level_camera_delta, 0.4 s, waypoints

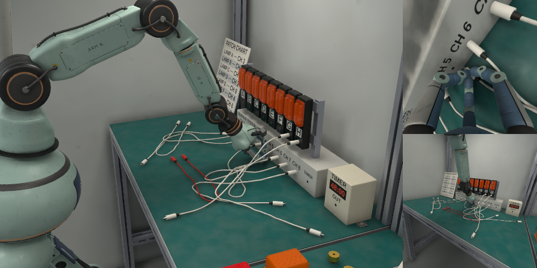R 192 663 1328, 62 76 18, -68 64 -34, 2, tips 0 -6 144, 10 3 146, -10 3 146. Base. Camera 681, -1 40 92, 100 2 0

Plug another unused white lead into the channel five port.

R500500500500500500503t500493502i501504500m500503500 B500500500
